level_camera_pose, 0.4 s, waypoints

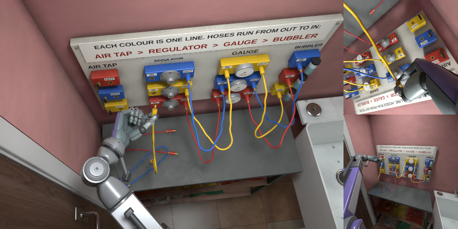R -56 812 347, 87 -15 47, -34 52 78, 0, tips 15 35 122, 17 58 122, 7 33 70, -8 29 64, -17 31 56. Base. Camera 1277, 0 92 40, 100 0 0
R486703337587485547466552578000t500500500i500500500m500500500r500500500l500500500 B500500500

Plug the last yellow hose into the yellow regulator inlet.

R486723347575495566469585543001t505530484i505471487r500500499l500500501
